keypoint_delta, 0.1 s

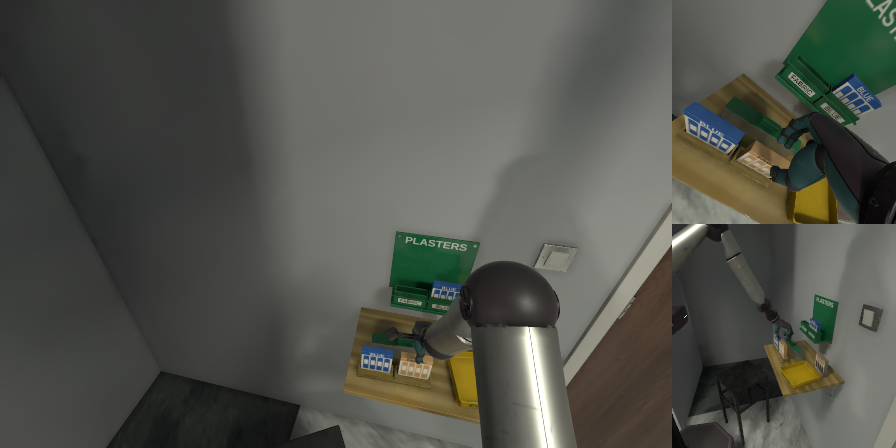R 228 805 545, 0 100 0, 18 0 98, 35, tips 15 22 124, 24 71 125, 7 71 125, -10 40 66, -21 39 60. Base. Camera 1787, 0 57 82, 100 0 0

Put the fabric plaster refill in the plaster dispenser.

R499509500500501496501501505t500500500i500500499m500501499r500500500l500500500 B500500500
